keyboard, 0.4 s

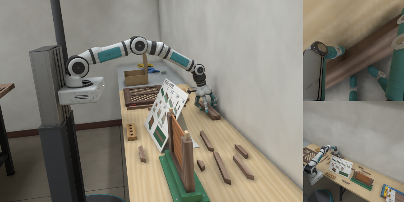R 309 612 1934, 22 97 2, 97 -22 12, 66, tips 0 -42 146, 113 -37 129, 24 33 147, -24 33 146, -112 -36 130. Base. Camera 644, -2 27 96, 100 8 0

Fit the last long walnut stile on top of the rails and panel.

> d1 f4 little 1 1 0
